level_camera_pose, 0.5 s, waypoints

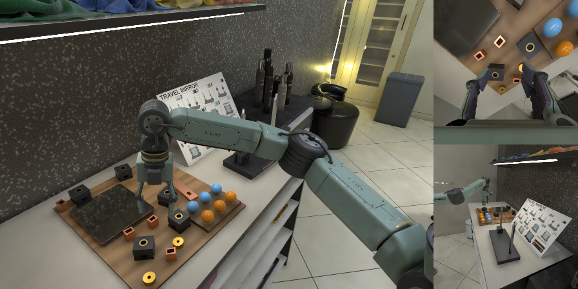R -151 499 539, -7 100 -6, 99 7 13, 62. Base. Camera 625, 1 50 87, 100 -1 0
R462625385493600494599507513062 B500500500

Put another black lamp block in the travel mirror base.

R454635375501599486599500512062
